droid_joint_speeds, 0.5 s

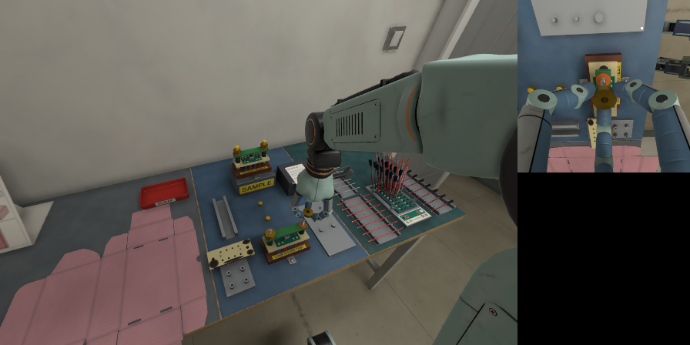R joints 11 -4 117 3 56 -161, 349 -67 153, 0 0 -100, -85 53 -1, 22, tips 0 -19 147, 17 10 147, -17 10 147. Torso joints 153. Base. Camera 61 182 611, 70 -26 -66, -34 -94 0

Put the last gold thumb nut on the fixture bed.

[-0.04, 0.03, 0.02, -0.02, -0.05, -0.15, 0.95, 0.000, 0.000, 0.000, 0.000, 0.000, 0.000, 0.000, 0.000, 0.000, 0.000, 0.000, 0.000, 0.000]
